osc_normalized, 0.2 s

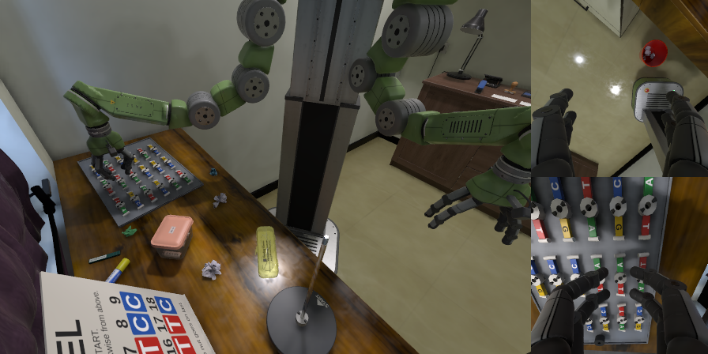R 348 -611 69, -3 -4 -100, 86 -51 -1, 29, tips 18 -23 147, 18 22 147, -18 22 147, -18 -23 147. L 359 388 157, 0 0 -100, 0 -100 0, 126, tips 18 74 147, 18 -74 147, -18 -74 147, -18 74 147. Base. Camera 840 27 579, -76 -19 -63, -27 96 3

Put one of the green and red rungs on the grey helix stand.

[0.004, 0.002, -0.068, 0.000, 0.000, 0.000, 0.53, 0.000, 0.000, 0.000, 0.000, 0.000, 0.000, 0.000, 0.000, 0.000, 0.000, 0.000, 0.000, 0.000, 0.000, 0.000, 0.000, 0.000, 0.000, -1.00, 0.000, 0.000, 0.000, 0.000, 0.000, 0.000, 0.000, 0.000, 0.000, 0.000, 0.000, 0.000, 0.000, 0.000, 0.000]
